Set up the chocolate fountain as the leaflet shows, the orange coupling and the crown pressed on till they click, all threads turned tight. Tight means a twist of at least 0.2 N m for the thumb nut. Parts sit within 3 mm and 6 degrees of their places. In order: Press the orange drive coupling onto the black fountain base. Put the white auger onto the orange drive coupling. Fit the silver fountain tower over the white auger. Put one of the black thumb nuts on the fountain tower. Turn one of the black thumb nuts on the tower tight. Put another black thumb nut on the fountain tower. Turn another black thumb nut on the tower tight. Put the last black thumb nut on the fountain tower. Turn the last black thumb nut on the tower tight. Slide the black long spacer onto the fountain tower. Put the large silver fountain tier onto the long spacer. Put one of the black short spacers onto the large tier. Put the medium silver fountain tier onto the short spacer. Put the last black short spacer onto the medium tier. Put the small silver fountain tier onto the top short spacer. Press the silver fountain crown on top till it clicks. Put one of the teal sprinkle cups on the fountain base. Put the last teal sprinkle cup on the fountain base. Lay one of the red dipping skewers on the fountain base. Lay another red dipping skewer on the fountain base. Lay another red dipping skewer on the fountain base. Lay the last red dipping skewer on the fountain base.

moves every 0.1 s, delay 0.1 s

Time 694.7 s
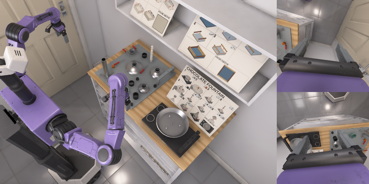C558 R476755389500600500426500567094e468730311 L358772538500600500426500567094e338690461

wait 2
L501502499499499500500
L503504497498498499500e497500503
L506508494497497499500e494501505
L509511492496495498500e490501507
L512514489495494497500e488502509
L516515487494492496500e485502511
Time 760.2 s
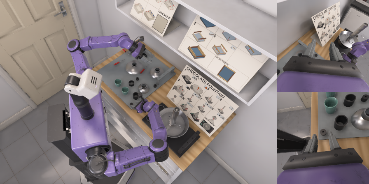C558 R492821424447570548567500574038e525747321 L522751467581553474470500405047e397745488

hold
R500501500
R496506504
R490515511
R485521515
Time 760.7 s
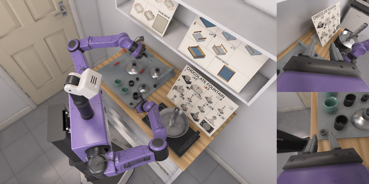C558 R491822424447570549567500574038e525747322 L522751467581553474470500405047e397745488

R484520515
R489515511
hold
hold
hold
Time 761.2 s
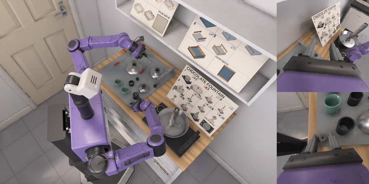C558 R487829429447570548567500574038e523752328 L522751468581553474470500405047e397745488

R500500500500500500462
hold
hold
hold
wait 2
R500486498
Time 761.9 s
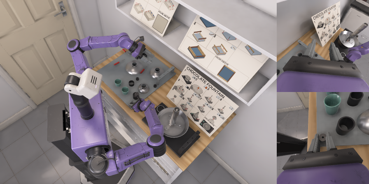C558 R487829429447570548567500574023e523752328 L522751467581553474470500405047e397745488

R502472495500498500500
R506454485500494500500
R509443474500489501500
R514434463500485501500e506467465
R517430457500483501500e503465464
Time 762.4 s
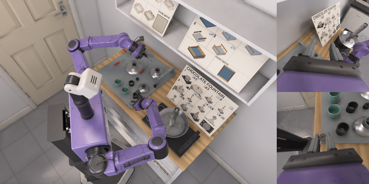C558 R489814424444570545562500578023e525745323 L522751468581553474470500405047e397745488

R520433453500483501500e501467462
R524438451500485501500e498469461
R531446450e497475458
R538452448
R546460445499501500500
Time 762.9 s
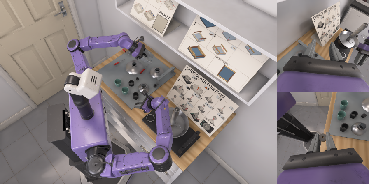C558 R499788405436569534546499589023e525731307 L522751468581553474470500405047e397745488

R552466443499505500500
R558473442499510501500
R562479442499513501500
R566485443499516501500e486498456
R568489446499517500500
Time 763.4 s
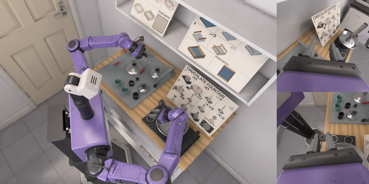C558 R525774379441569542558500581023e521727281 L522751467581553474470500405047e397745488

R568495452500518500500
R566499459500517500500
R560506471500515500500
R554511484499513500500
R544518501499510500500
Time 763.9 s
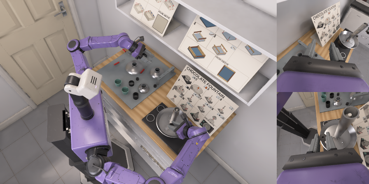C558 R549774364451569554574500567023e518729274 L522751467581553474470500405047e397745488

R537524516499507500500
R531534532
R528542542
R522545541
R516542533
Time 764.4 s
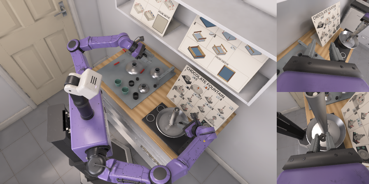C558 R564786373455569556579501562023e524735286 L522751467581553475470500405047e397745488

R508535519
R503528508501501499500
R501523502
R500520500
R500518500
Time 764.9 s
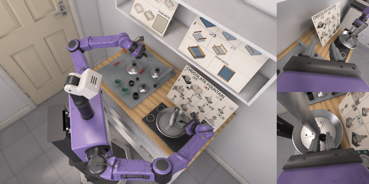C558 R567800380456569557579500561023e527744297 L522751467581553474470500405047e397745488

R500516500
R500511500
hold
hold
hold
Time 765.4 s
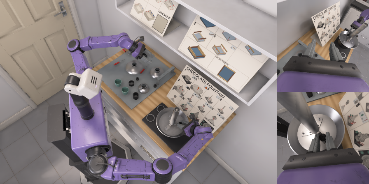C558 R567804380456569557579500561023e528746297 L522751468581553474470500405047e397745488

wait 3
R501499500499500500500
hold
R502500500
R501501500
R500503500
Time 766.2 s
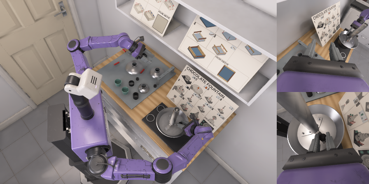C558 R567804380456570557579501561023e528746298 L522751468581553474470500405047e397745488

R500504500
R500504500
R500504500
hold
hold
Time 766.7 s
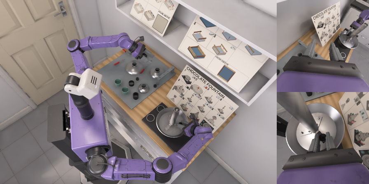C558 R567805380456570557579501561023e528747298 L522751467581553474470500405047e397745488

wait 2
R500502499
R500504499
hold
R500502500
Re499496501
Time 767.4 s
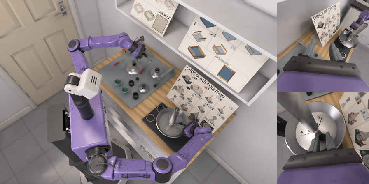C558 R567806380456569557579500561023e528748298 L522751468581553474470500405047e397745488

hold
hold
hold
hold
R500500500500500500510
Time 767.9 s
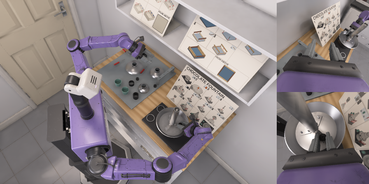C558 R567806380456570557579500561023e528747298 L522751467581553474470500405047e397745488

R500500500500500500508
hold
R500500500
R500500500500495500500
R499500500500485500500
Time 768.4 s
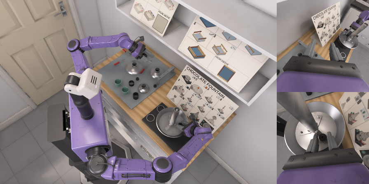C558 R567807380455570556579500562031e528747299 L522751467581553474470500405047e397745488

R499499500500479500500
R498499500500479500500
R499500501500485500497
R500502502
R498502505
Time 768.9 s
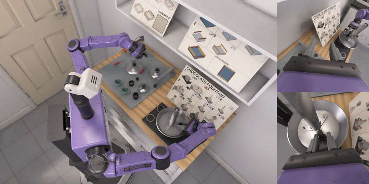C558 R567807380443569544562500578028e527750312 L522752468581553474470500405047e397745488

R492502509500499500500
R488502509
R488501504
R497500494
R509500485
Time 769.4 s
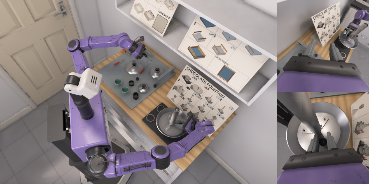C558 R564807382443570543561501580028e527750313 L522752468581553474470500405047e397745488

R517500485
R517500492
R505500502
R490500514
R482499515
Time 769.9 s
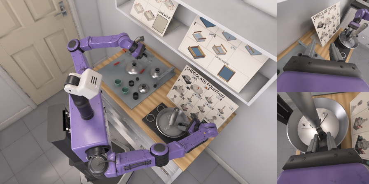C558 R568807379443569544561500579028e526753317 L522751467581553475470500405047e397745488

R484499507
R494499496
R509500486
R517500485
R517500491
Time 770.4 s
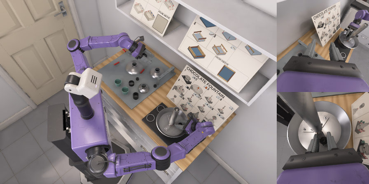C558 R566807380443569544561500580029e527751313 L522752468581553474470500405047e397745488

R506500502
R491500513
R483500515
R483499507
R494499497
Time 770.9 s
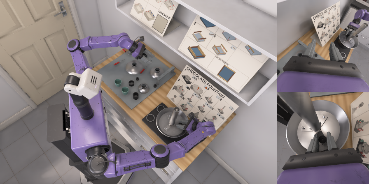C558 R564807382443570543561500580028e527751313 L522751467581553474470500405047e397745488

R509500486
R517500485
R516500492
R505500502
R491499513
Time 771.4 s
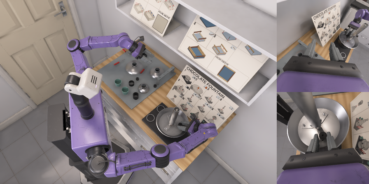C558 R568807379443569544561500579028e527752315 L522751468581553474470500405047e397745488

R483500514
R484499507
R494499497
R509500486
R517500485
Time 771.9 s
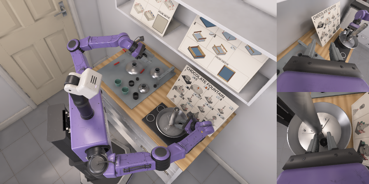C558 R564807381443569543561500580029e527751312 L522752468581553474470500405047e397745488

R516500492
R505500502
R491500513
R483500514
R484499507
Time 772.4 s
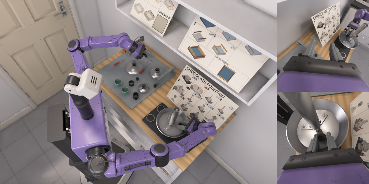C558 R565807381443570543561501579029e527752315 L522751467581553474470500405047e397745488

R489499501
R495499497
hold
hold
hold
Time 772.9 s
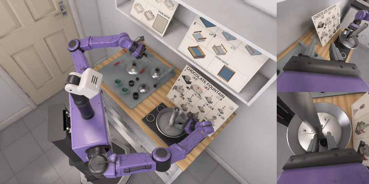C558 R563807382443570544561500579029e528750310 L522752468581553474470500405047e397745488

R508500491
R516500485
R519500487
R513500496
R498500508
R485500515
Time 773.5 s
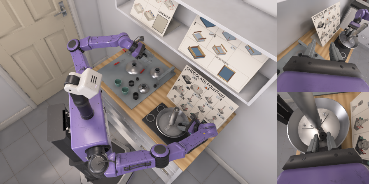C558 R568807378443569544561500579028e526753316 L522751467581553474470500405047e397745488

R482499511e504485480
R487499502
R502499491
R514501485
R518501488
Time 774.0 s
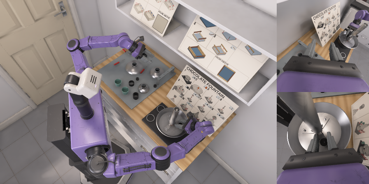C558 R564807381443569544561500580029e527750312 L522751468581553474470500405047e397744488

R513500496
R498500508
R485499515
R482500511
R487499503
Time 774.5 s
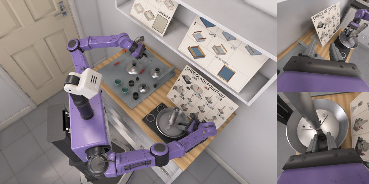C558 R565807381443570543561501579028e527751314 L522751467581553474470500405047e397744488

R503499491
R515500484
R518500488
R512500496
R497499508
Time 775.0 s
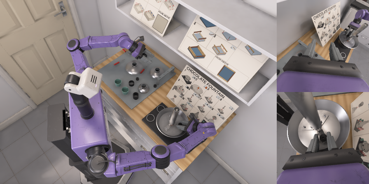C558 R568807379443569544561500579028e526753317 L522751468581553474470500405047e397744488

R486500515
R482500511
R487499502
R502499491
R515500485
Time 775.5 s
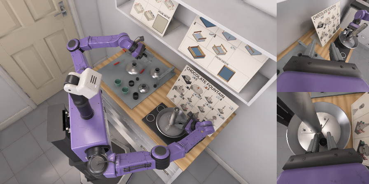C558 R563807382443570543561500580029e527750312 L522751468581553474470500405047e397744488

R518500487
R512500496
R498499508
R486500515
R482500511
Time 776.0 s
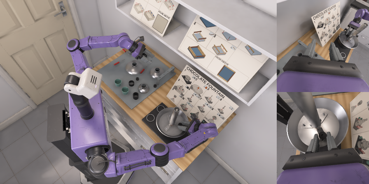C558 R567807380443569543561500579028e527752316 L522751467581553474470500405047e397744488

R487499502
R502499491
R515499485
R518500488
R512500497
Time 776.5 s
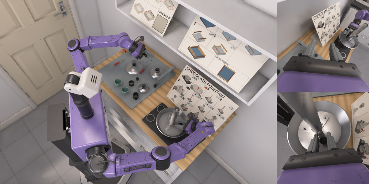C558 R566807380443569544561500580029e527752314 L522752468581553474470500405047e397744488

R498500508
R485500515
R482499511
R487499502
R502499491
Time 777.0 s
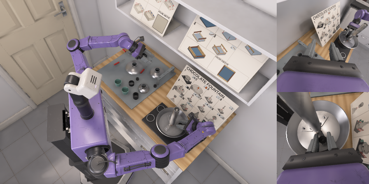C558 R564807382443569543561501580028e527751314 L522751467581553474470500405047e397744488

R514500485
R518500488
R513500496
R498500508
R485500515
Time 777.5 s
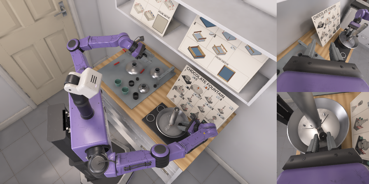C558 R568807379443569544561500579028e526753318 L522751467581553475470500405047e397744488

R482499511
R485499504
R493499498
hold
hold
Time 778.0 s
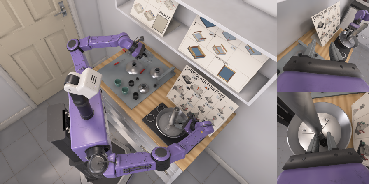C558 R563807382443570543561500579029e527750310 L522752468581553474470500405047e397744488

hold
R508500491
R516500486
R519500487
R513500496
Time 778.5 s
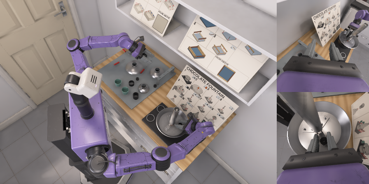C558 R565807380443569544561500580030e527751312 L522752468581553474470500405047e397744488

R498500508
R485501515
R482500511
R487499503
R502499491
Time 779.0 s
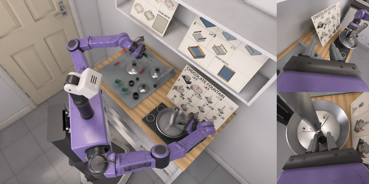C558 R564807382443569543561501579028e527751314 L522751467581553474470500405047e397744488

R515499484
R518500487
R512500497
R498500508
R486500515
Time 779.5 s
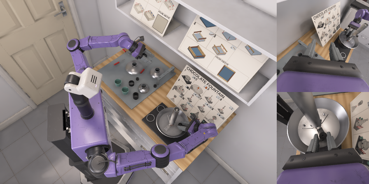C558 R568807379443569544561500579028e527753316 L522751468581553474470500405047e397744488

R483499511e504486479
R487499503e502488480
R501500491
R514500484
R518500487
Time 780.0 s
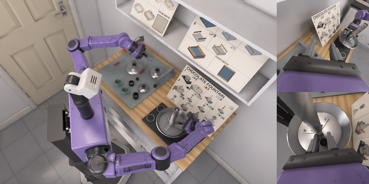C558 R564807381443569543560500580029e527751313 L522752468581553474470500405047e397745488

R514500495
R498500508
R486500515
R482499512
R487499504
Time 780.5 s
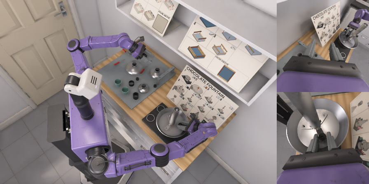C558 R567807380443570543561501579028e526752316 L522751467581553474470500405047e397745488

R502499491
R514500484
R519500487
R513500496
R498500508
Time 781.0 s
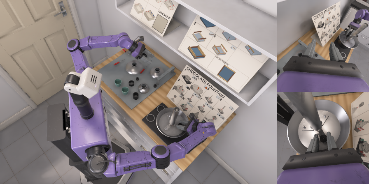C558 R568807379443569544561500579028e526753316 L522751468581553474470500405047e397745488

R485500515
R482500512
R487499504
R499499494
R508499488
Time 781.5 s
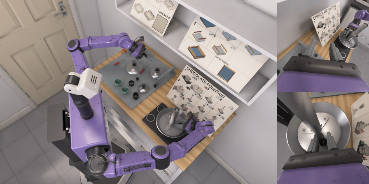C558 R563807382443570543561501580028e527750312 L522751468581553474470500405047e397745488

R511500491
R509500494500500500471
R505500498
hold
hold
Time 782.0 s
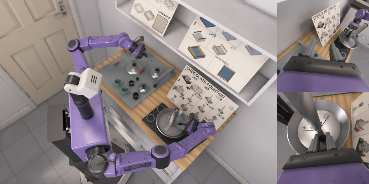C558 R566807380442569543560500580024e527752315 L522751468581553474470500405047e397745488

R501500499500501500500
R502500499500508499500
R502500499500516499500
R502500499500523499500e503484449
R502500499500525500500
